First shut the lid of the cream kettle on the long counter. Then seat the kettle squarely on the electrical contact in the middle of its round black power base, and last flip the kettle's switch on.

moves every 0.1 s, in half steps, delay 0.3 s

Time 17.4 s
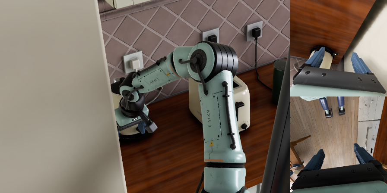C533 R621671442500600500451500587094e601622371 L464729549481594529414499449085e524635489

L500500500
hold
hold
hold
hold
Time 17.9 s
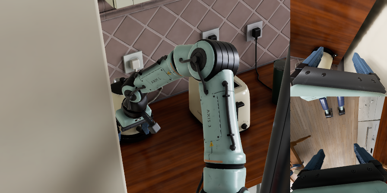C533 R621671442500600500451500587094e601622371 L466728546482594529414499449094e524633487

hold
hold
hold
hold
hold
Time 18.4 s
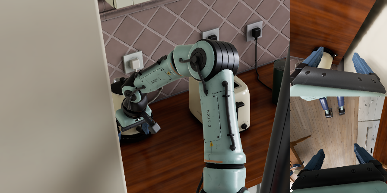C533 R621671442500600500451500587094e601622371 L466728546482594529414499449094e524633487

done
